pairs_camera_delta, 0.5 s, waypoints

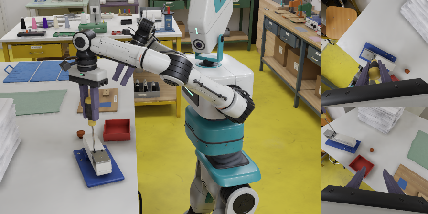R -176 -114 1773, -45 89 7, -53 -33 78, 66. L -233 29 1392, 1 92 39, -84 -20 51, 29. Base. Camera 791, -1 -92 -39

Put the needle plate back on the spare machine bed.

R: position x=+0 y=+0 z=+0 | L: position x=+1 y=+1 z=+2 rotation rx=+0.9 ry=+62.1 rz=+26.5 grip=-19 | base forward=+0 left=+0 turn_left=+0.0
